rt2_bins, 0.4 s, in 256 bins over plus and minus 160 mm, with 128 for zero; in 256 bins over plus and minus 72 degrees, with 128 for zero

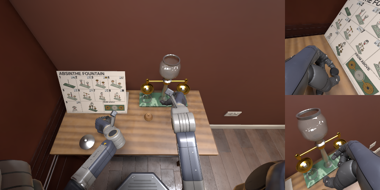R 479 -119 293, 54 45 -71, 64 -77 0, 30, tips 15 16 124, 15 78 125, 6 43 75, -10 40 66, -21 39 60. L 458 211 114, 69 -8 -72, -12 -99 0, 8, tips 16 -30 124, 15 -62 125, 6 -45 63, -10 -42 56, -22 -42 51. Base. Head 0 54. Camera 105 1 834, 59 0 -81, 0 -100 0

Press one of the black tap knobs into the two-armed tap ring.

0 128 128 128 128 128 128 193 128 133 128 129 122 128 128 128 126 128 128 127 128 128 128 171 76 165 128 128 111 255 128 128 128 128 128 128 128 128 128 128 128 128 128 128 128 128 128 128 128 128
